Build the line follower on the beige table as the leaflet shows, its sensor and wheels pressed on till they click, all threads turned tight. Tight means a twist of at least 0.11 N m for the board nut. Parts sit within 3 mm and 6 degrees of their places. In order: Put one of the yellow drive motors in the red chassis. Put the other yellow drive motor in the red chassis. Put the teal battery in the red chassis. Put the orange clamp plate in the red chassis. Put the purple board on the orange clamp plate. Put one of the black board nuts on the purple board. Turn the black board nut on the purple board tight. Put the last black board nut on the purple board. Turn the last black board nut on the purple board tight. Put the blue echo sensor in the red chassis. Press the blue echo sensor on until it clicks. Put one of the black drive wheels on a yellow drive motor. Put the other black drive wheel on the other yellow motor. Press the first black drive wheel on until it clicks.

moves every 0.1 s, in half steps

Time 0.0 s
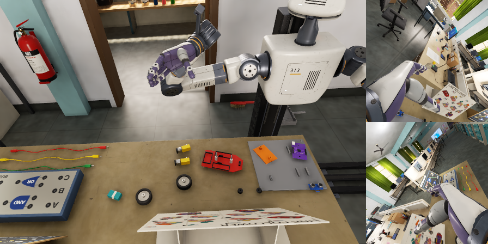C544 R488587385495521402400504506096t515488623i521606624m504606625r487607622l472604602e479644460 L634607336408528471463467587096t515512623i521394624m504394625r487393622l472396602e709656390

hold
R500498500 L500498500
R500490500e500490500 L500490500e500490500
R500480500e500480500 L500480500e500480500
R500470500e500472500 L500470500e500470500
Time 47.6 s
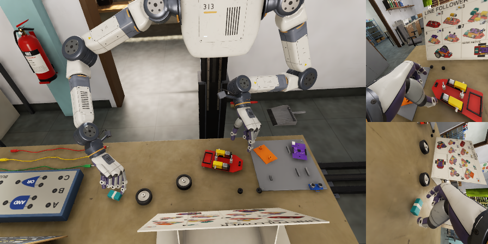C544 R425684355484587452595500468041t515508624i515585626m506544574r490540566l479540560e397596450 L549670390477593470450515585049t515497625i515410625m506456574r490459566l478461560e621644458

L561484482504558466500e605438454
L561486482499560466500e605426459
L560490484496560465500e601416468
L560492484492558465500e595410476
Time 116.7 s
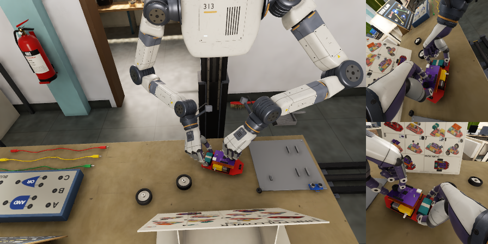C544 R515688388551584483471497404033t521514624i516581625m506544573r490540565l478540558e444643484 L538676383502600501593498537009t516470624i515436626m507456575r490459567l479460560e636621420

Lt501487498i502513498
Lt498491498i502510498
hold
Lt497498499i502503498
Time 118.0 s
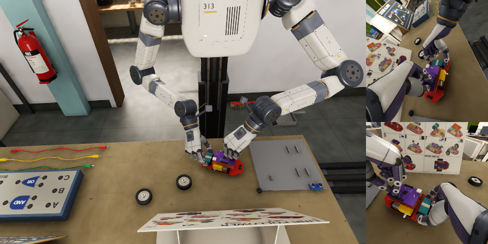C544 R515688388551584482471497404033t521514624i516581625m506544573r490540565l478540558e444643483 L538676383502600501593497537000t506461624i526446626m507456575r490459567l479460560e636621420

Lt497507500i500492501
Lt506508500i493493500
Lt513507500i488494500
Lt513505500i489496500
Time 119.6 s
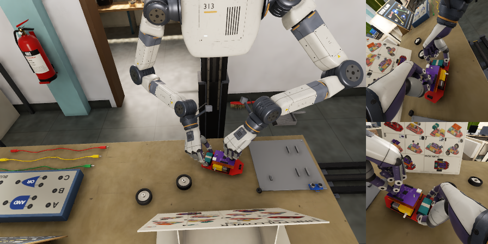C544 R515688388551584482471497404033t521514624i516581625m506544573r490540565l478540558e444643483 L538676383502600501593498537000t511457623i523450624m507456575r490459567l479460560e636621420

Lt492504501i504495502
Lt490507501i505492502
Lt490507500i507491502
Lt495506500i502493501
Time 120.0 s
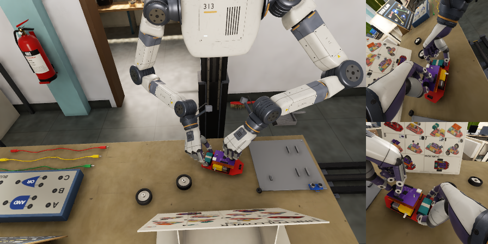C544 R515688388551584482471497404033t521514624i516581625m506544573r490540565l478540558e444643484 L538676383502600501593498537000t502463624i529442626m507456575r490459567l479460560e636621420

Lt504507500i496493501
Lt511508500i490493500
Lt514506500i488495500
Lt510501499i491499499
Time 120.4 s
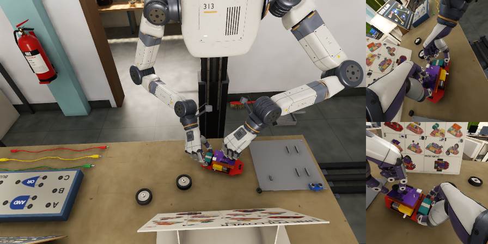C544 R515688388551584482471497404033t521514624i516581625m506544573r490540565l478540558e444643484 L538676383502600501593498537011t513471624i518435626m507456575r490459567l479460560e636621420

Lt505494499i496506499
Lt501489498i500512498
Lt501488498i502513498
Lt498492498
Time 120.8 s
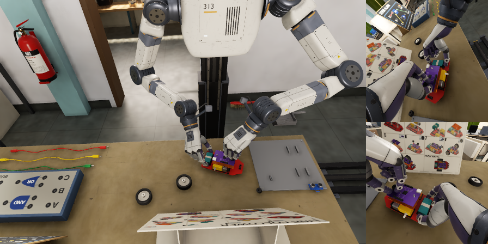C544 R515688388551584482472497404033t521514624i516581625m506544573r490540565l478540558e444643484 L538676383502600501593498537000t516460622i517446625m507456575r490459567l479460560e636621420

hold
Lt497497500i502503499
Lt497497500i503503499
Lt496496499i503504498
Lt496495499i503504499
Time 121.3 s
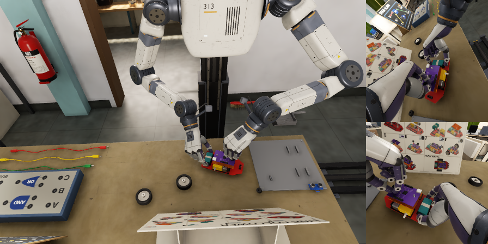C544 R515688388551584482471497404033t521514624i516581625m506544573r490540565l478540558e444643484 L538676383502600501593498537000t513458622i520448624m507456575r490459567l479460560e636621420

Lt497495499i503504499
Lt497494500
L500502496i501504499
Lt492505501i505493502
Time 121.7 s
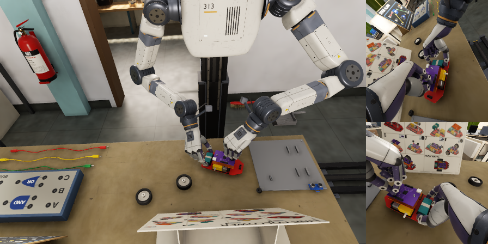C544 R515688388551584482471497404033t521514624i516581625m506544573r490540565l478540558e444643483 L538676383502600501593497537000t511457623i523451624m507456575r490459567l479460560e636621420

Lt490508500i507490502
Lt491508500i505490502
Lt498508500i499492501
Lt508508500i492493500
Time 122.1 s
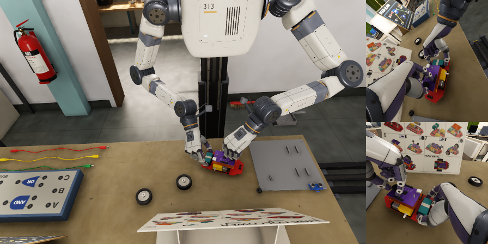C544 R515688388551584482471497404033t521514624i516581625m506544573r490540565l478540558e444643484 L538676383502600501593498537001t502464624i529441626m507456575r490459567l479460560e636621420

Lt513507500i488494500
Lt512503500i490497500
Lt507497500i494503500
Lt503491499i499509499
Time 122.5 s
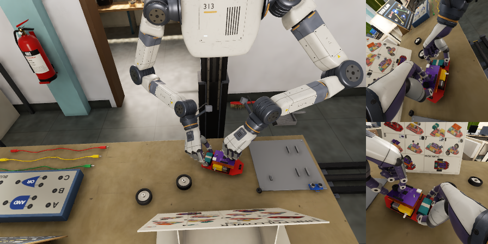C544 R515688388551584482471497404033t521514624i516581625m506544573r490540565l478540558e444643484 L538676383502600501593498537010t516470624i516435626m507456575r490459567l479460560e636621420

Lt501487498i501513498
Lt498490497i502511497
hold
Lt497497499
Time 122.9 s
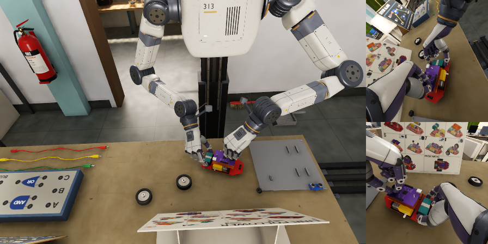C544 R515688388551584482471497404033t521514624i516581625m506544573r490540565l478540558e444643484 L538676383502600501593498537000t515459622i517447624m507456575r490459567l479460560e636621420

Lt497497499i502503499
Lt497496499i503503499
Lt497496499i504504499
Lt497496500
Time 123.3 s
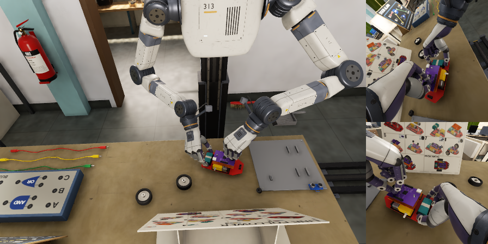C544 R515688388551584482471497404033t521514624i516581625m506544573r490540565l478540558e444643484 L538676383502600501593498537000t512458622i521448624m507456575r490459567l479460560e636621420

Lt497495500i503504499
Lt497495500i501504500
Lt492505501i504495502
Lt490507501i506492503
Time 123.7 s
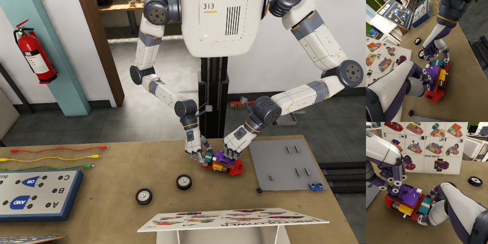C544 R515688388551584482471497404033t521514624i516581625m506544573r490540565l478540558e444643484 L538676383502600501593498537000t509459624i524448625m507456575r490459567l479460560e636621420

Lt490508501i506491502
Lt496506500i502493501
Lt505507500i494493500
Lt512507500i489493500
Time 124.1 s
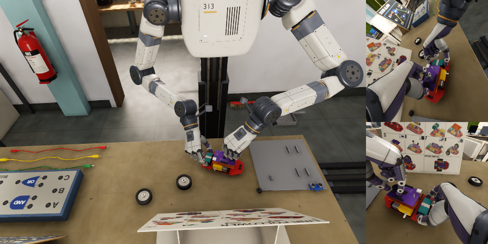C544 R515688388551584482471497404033t521514624i516581625m506544573r490540565l478540558e444643484 L538676383502600501593498537006t505467624i525438626m507456575r490459567l479460560e636621420

Lt513506500i488495500
Lt509500499i492500499
Lt504493499i497507499
Lt502488498i501512498
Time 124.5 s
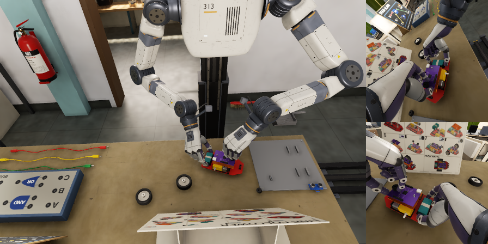C544 R515688388551584482471497404033t521514624i516581625m506544573r490540565l478540558e444643484 L538676383502600501593498537005t516467623i515439626m507456575r490459567l479460560e636621420

Lt499489498i502512498
hold
L501502497t497496499i501506498
Lt497497499i502503499
Lt497496499i503503499
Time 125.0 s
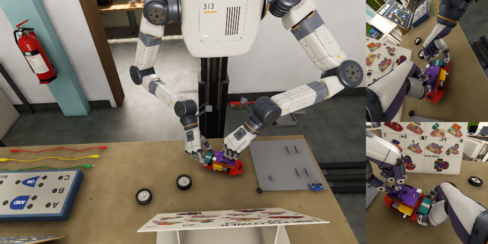C544 R515688388551584482471497404033t521514624i516581625m506544573r490540565l478540558e444643484 L538676383502600501593498537000t514459622i517447624m507456575r490459567l479460560e636621420

Lt497496499i504503499
Lt497496500i503503499
Lt497495500i503504499
Lt497495500
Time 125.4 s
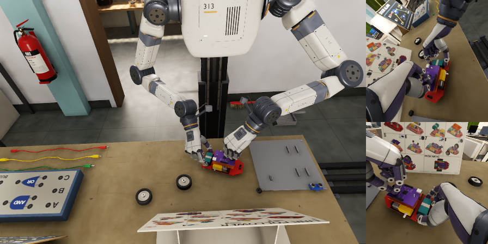C544 R515688388551584482471497404033t521514624i516581625m506544573r490540565l478540558e444643484 L538676383502600501593498537000t511457623i522449624m507456575r490459567l479460560e636621420

Lt493504501i504495502
Lt491506501i505492503
Lt490507500i506491502
Lt494506500i503494501
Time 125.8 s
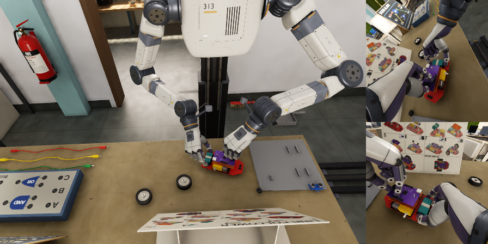C544 R515688388551584482471497404033t521514624i516581625m506544573r490540565l478540558e444643484 L538676383502600501593498537000t503462624i527443626m507456575r490459567l479460560e636621420

Lt502507500i497494500
Lt510508500i491493500
Lt514506500i488494500
Lt511502500i490498500
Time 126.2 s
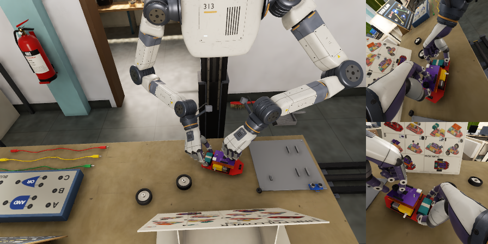C544 R515688388551584482471497404033t521514624i516581625m506544573r490540565l478540558e444643484 L538676383502600501593498537010t511470624i520435626m507456575r490459567l479460560e636621420

Lt506496499i495505499
Lt502490498i500511498
Lt501487497i502513497
Lt498490498
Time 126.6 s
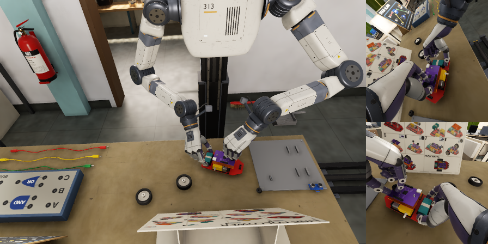C544 R515688388551584482471497404033t521514624i516581625m506544573r490540565l478540558e444643484 L538676383502600501593498537000t516463622i516443625m507456575r490459567l479460560e636621420

hold
Lt497498499i502503499
Lt497497499i503504499
Lt496497499i503504499
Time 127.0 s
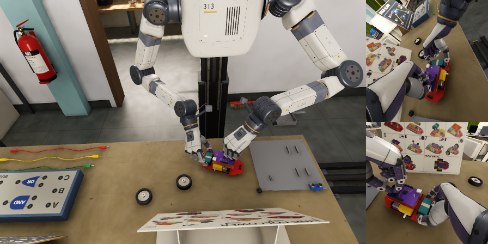C544 R515688388551584482471497404033t521514624i516581625m506544573r490540565l478540558e444643484 L538676383502600501593498537000t514459621i518447624m507456575r490459567l479460560e636621420

Lt496496500i503504499
Lt497495500i503504499
Lt497495500i502504499
Li501504500
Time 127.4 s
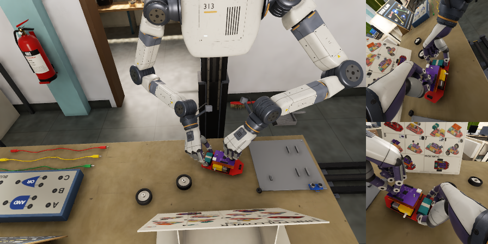C544 R515688388551584482471497404033t521514624i516581625m506544573r490540565l478540558e444643484 L538676383502600501593498537000t511457623i523450623m507456575r490459567l479460560e636621420

Lt492505501i504494503
Lt490507501i507491503
Lt490508501i506491502
Lt497507500i500492500
